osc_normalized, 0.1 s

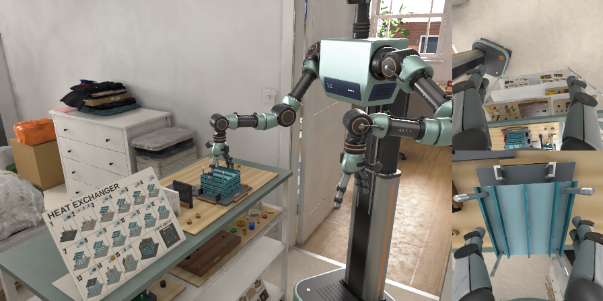R 581 -230 116, 1 0 -100, -83 -56 -1, 126, tips 0 -80 143, 12 78 144, -12 79 144. L 383 411 246, -1 0 -100, 93 37 0, 126, tips 0 75 145, 12 -74 147, -12 -74 147. Base. Camera 1075 1209 759, -32 -89 -33, -94 35 -3

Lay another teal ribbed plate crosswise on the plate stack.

[-0.001, 0.010, 0.079, 0.000, 0.000, 0.000, -1.00, 0.000, 0.000, 0.000, 0.000, 0.000, 0.000, 0.000, 0.000, 0.000, 0.000, 0.000, 0.000, 0.000, 0.000, 0.000, -1.00, 0.000, 0.000, 0.000, 0.000, 0.000, 0.000, 0.000, 0.000, 0.000, 0.000, 0.000, 0.000]
